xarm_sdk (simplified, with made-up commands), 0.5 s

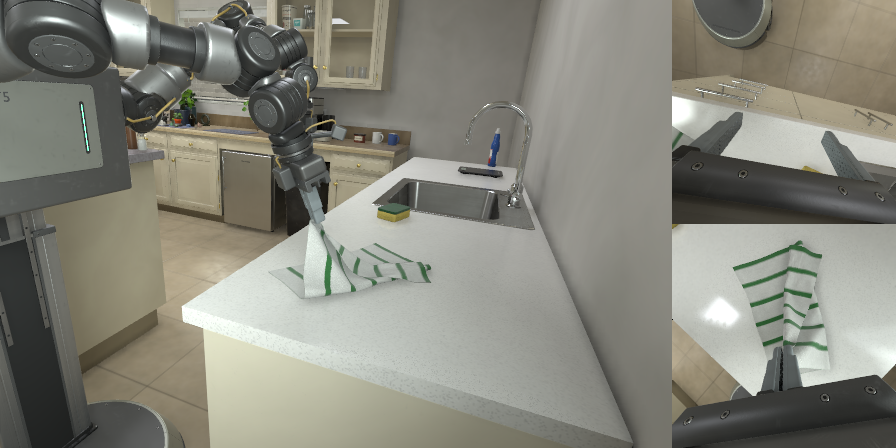R 624 149 127, 23 30 -92, 80 -60 0, 2. L 420 474 170, 0 0 -100, 0 100 0, 110. Camera 891 -466 336, -33 89 -32, 93 37 6
right.set_servo_cartesian([624.2, 149.2, 126.9, 179.8, -22.4, 53.4])
right.set_gripper_position(12)
left.set_servo_cartesian([420.3, 473.8, 169.6, -179.9, 0.0, -180.0])
left.set_gripper_position(850)

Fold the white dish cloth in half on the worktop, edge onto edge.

right.set_servo_cartesian([601.1, 148.3, 102.3, 180.2, -21.0, 64.0])
right.set_gripper_position(0)
left.set_servo_cartesian([420.3, 473.5, 169.7, -180.0, 0.0, -180.0])
